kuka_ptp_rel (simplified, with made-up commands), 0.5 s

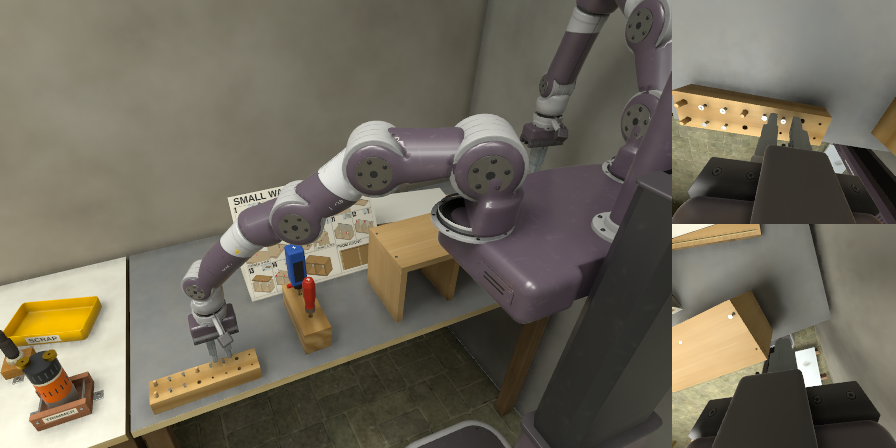R joints 15 29 21 114 1 16 -5, 379 -274 1123, -1 0 -100, -20 -98 0, 0. L joints 62 93 25 19 0 43 -61, 295 624 872, 0 0 -100, 2 -100 0, 20. Torso joints 961. Base. Camera -383 591 1659, 77 -29 -57, -36 -93 -2

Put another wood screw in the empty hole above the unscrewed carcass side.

R: PTP_REL {A1 0.01, A2 1.82, A3 -4.08, A4 2.57, A5 0.02, A6 -0.32, A7 -0.04}
L: PTP_REL {A1 0.01, A2 5.92, A3 -6.86, A4 0.85, A5 0.01, A6 0.08, A7 -0.01}
SET_torso({t1 -2.4})
